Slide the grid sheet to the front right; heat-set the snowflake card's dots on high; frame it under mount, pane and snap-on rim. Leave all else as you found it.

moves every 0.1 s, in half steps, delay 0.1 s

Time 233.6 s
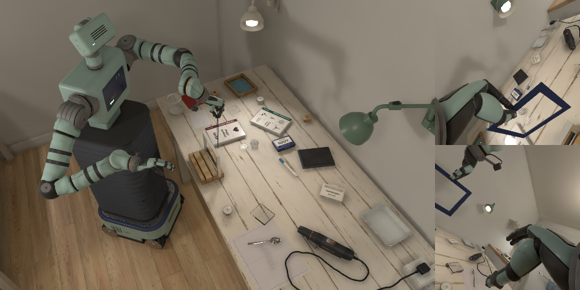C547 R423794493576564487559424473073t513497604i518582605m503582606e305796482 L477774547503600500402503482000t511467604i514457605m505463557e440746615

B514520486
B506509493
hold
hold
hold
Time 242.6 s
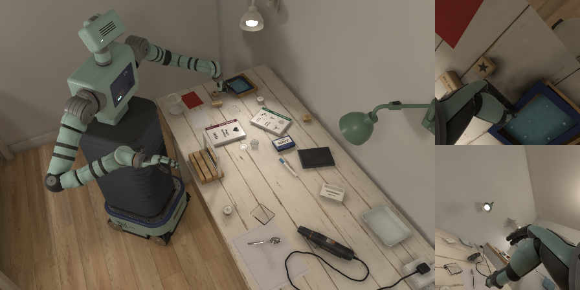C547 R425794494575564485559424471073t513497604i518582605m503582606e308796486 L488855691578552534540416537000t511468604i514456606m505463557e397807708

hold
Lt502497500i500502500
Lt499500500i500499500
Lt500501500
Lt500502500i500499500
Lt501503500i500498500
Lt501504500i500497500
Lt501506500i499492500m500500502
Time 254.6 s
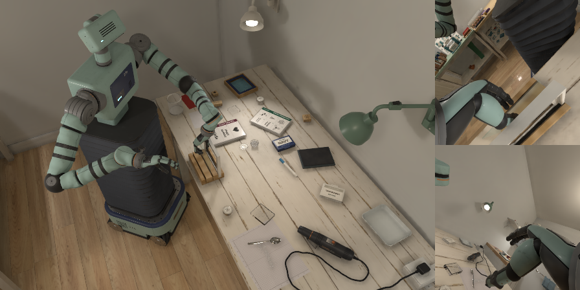C547 R425794494575564485559424471073t513497604i518582605m503582606e308796486 L454831551521597509590477538018t513476605i518445606m504445606e437787619

hold
Lt500496500i500504500m500504500
Lt500494500i500506500m500506500
Li500506500m500506500
Lt500495500i500506500m500506500
Lt500495500i500506500m500506500
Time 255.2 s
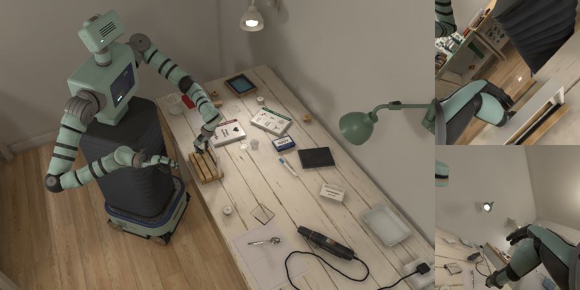C547 R425794494575564485559424471073t513497604i518582605m503582606e308796486 L454832551521597509590477538007t513471605i518451606m504451606e437787619

Lt500495500i500507500m500506500
Lt500495500m500505499
Lt500496498i499504498m500502498
Lt501489495i499508496m500504497
L498490502t502482492i499512494m500506496
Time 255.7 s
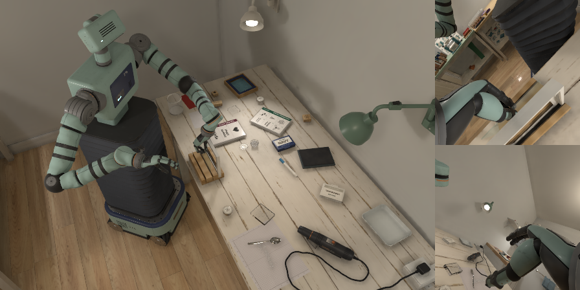C547 R425794494575564485558424471073t513497604i518582605m503582606e308796486 L454831551521597509590477538000t513467605i518455606m504455606e437787619

L498482502t502481492m500507497
L496478502498500502500t502482492
L496474502496500506500
L496470502494500514500
L496470502491500520500i497511495
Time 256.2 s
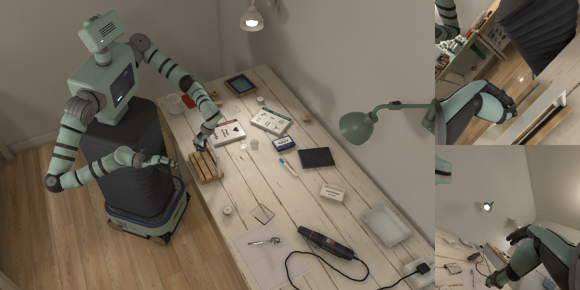C547 R425794494575564485558424471073t513497604i518582605m503582606e308796486 L453827551517598507590481538000t513466604i520457605m503456605e438785619

L498470502489502526500
L498472502489500528500
L498478502491500522500
L498484502494500514500
hold
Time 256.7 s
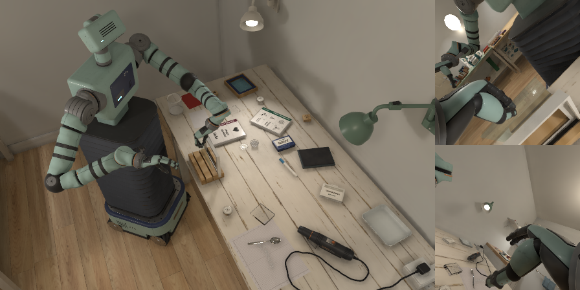C547 R425794494575564485559424471073t513497604i518582605m503582606e308796486 L452820550496600498592505538000t513465604i517456605m503456606e439783619

L498496504498500502500
L498496504
L498496504500500500500
L498496506
L491492526
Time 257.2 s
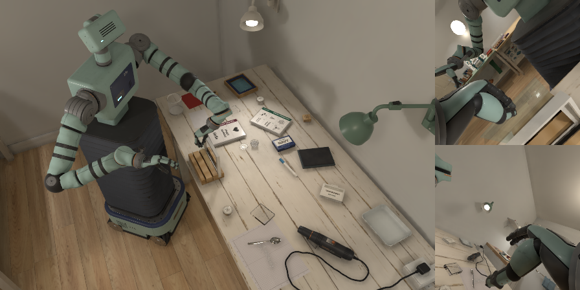C547 R425794494575564485559424471073t513497604i518582605m503582606e308796486 L452820551494600497592507538000t513465604i517456605m503456606e439783619

L482486549
L471480575
L465478595t501484493i499513494m501507496
L462476603
L461476601e507518598
